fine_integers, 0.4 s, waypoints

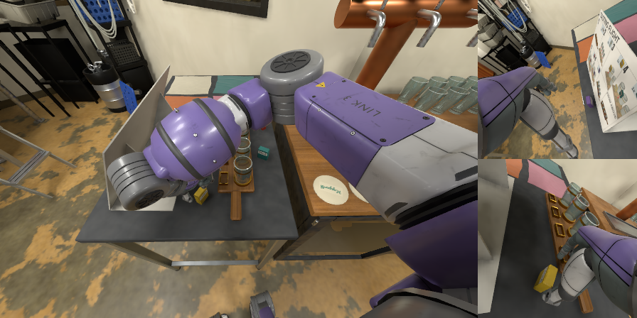R 412 4 920, 0 0 -100, 65 -76 0, 42, tips 15 8 124, 15 86 125, 6 44 75, -10 40 66. L 450 300 1184, 0 0 -100, -100 0 0, 96, tips 15 12 123, 21 -106 124, 4 -106 125, -13 -107 122. Base. Head -20 50. Camera 152 -26 1327, 61 -22 -77, -34 -94 0
41178,359,91962,29423,10949,36,4228,1479,758,12447,1504,8591,12539,610,4380,7466,-1009,4040,6601,44999,29972,118394,-22184,22227,-59,9600,1508,1203,12307,2107,-10568,12422,400,-10622,12529,-1250,-10690,12154,0,0,0,-3484,8712

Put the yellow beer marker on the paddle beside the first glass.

41166,362,89658,29418,10962,18,4273,1454,724,12445,1427,8646,12542,611,4381,7476,-1007,4044,6583,45000,29973,118348,-22186,22230,-51,9600,1508,1203,12307,2107,-10568,12423,400,-10622,12529,-1250,-10690,12154,-9,-10,2,-3488,8686
